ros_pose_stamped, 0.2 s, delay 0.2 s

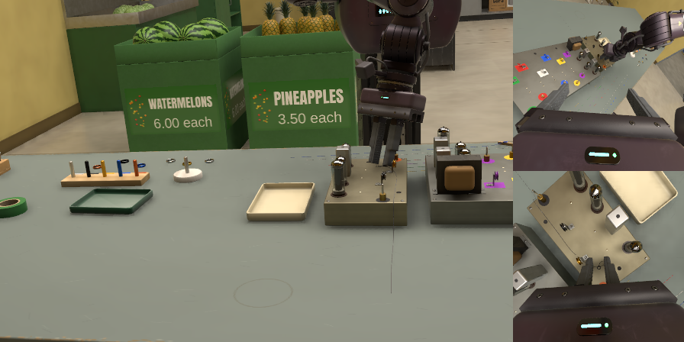R 580 -127 58, 25 -25 -94, -71 -71 0, 20. L 517 207 266, 19 -79 -58, -77 -49 41, 110. Camera 1713 -299 422, -95 -5 -31, -2 100 -9
right_pose: {position: {x: 0.5801, y: -0.1265, z: 0.0580}, orientation: {x: 0.909, y: -0.376, z: 0.166, w: 0.069}}
right_gripper: {position: 0.0200}
left_pose: {position: {x: 0.5167, y: 0.2075, z: 0.2657}, orientation: {x: 0.819, y: -0.349, z: 0.273, w: 0.365}}
left_gripper: {position: 0.1100}

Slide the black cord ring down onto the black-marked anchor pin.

right_pose: {position: {x: 0.5791, y: -0.1236, z: 0.0598}, orientation: {x: 0.940, y: -0.301, z: 0.152, w: 0.052}}
left_pose: {position: {x: 0.5165, y: 0.2074, z: 0.2657}, orientation: {x: 0.819, y: -0.349, z: 0.273, w: 0.364}}
